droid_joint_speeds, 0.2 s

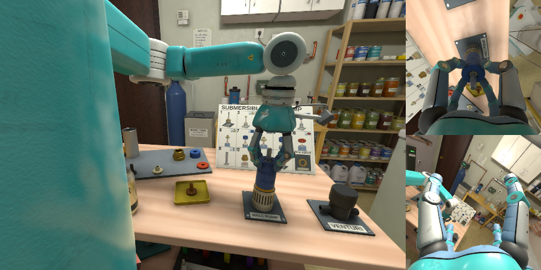R joints 76 13 -2 122 64 -84 125, 370 14 599, 31 95 -7, 91 -32 -25, 126, tips 0 -73 123, 72 0 123, 0 72 123, -72 0 123. L joints 53 64 -51 112 -101 93 -43, 424 302 128, 0 1 -100, -14 -99 -1, 38, tips 0 26 123, 26 0 123, 0 -26 123, -25 0 124. Torso joints 429. Base. Head 60 19. Camera 124 81 306, 48 82 -33, 86 -51 0

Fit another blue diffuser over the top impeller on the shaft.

[0.00, 0.00, 0.00, 0.00, 0.00, 0.00, 0.00, 0.00, 0.000, 0.000, 0.000, 0.000, 0.000, 0.000, 0.000, 0.000, 0.000, 0.000, 0.000, 0.000, 0.00, 0.00, 0.00, 0.00, 0.00, 0.00, 0.00, 0.67, 0.000, 0.023, 0.001, 0.023, 0.000, 0.001, 0.000, -0.018, 0.002, -0.018, 0.000, 0.002, 0.000, 0.000, 0.000, 0.00, 0.00, 0.00]
